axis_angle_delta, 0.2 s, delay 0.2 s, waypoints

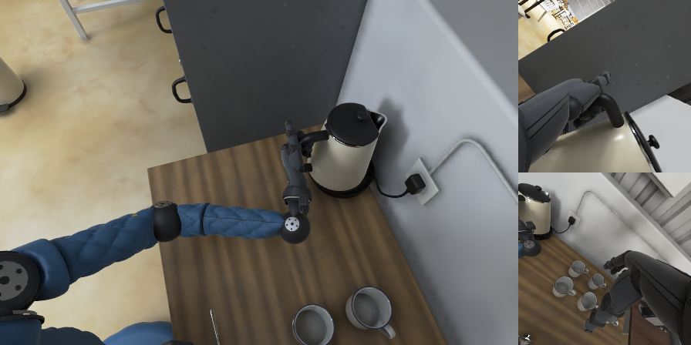R 511 2 386, 0 0 -100, 100 0 0, 96, tips 17 -13 122, 29 106 123, 6 107 125, -18 107 121. L 731 442 211, 86 47 19, 47 -88 2, 0, tips 66 -96 79, 24 -39 76, 6 -41 68, -13 -39 75. Camera 487 56 874, 12 44 -89, 96 -28 -1

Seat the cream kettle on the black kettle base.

right position: -0.1 0.0 0.0; rotation: 0.77 -0.63 0.07 0.1
left position: 0.2 -0.1 -1.3; rotation: -0.31 -0.94 0.16 2.2; thumb: 0.0 0.0 0.0; index: 0.0 -0.2 -0.4; middle: 0.0 -0.4 -0.1; ring: 0.0 0.1 -0.1
